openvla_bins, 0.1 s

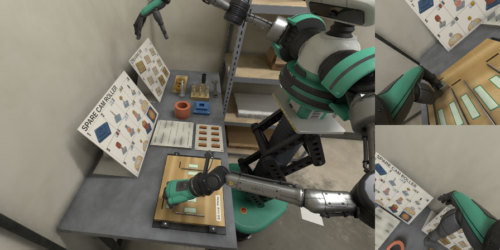R -148 -372 725, 0 74 67, -100 0 1, 96, tips 15 -12 123, 21 106 124, 4 106 125, -13 107 122, -28 104 102. L -45 265 617, -14 75 65, 99 17 2, 0, tips 15 -41 124, 23 -53 125, 7 -53 125, -10 -42 56, -22 -42 51. Base. Camera 657, 3 -73 -68

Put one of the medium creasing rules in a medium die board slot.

128 128 128 128 128 128 255 128 128 128 128 128 128 128 128 128 128 128 128 128 128 128 128 128 129 130 128 128 0 128 128 128 128 128 128 128 128 128 128 128 128 128 128 128 128 128 128
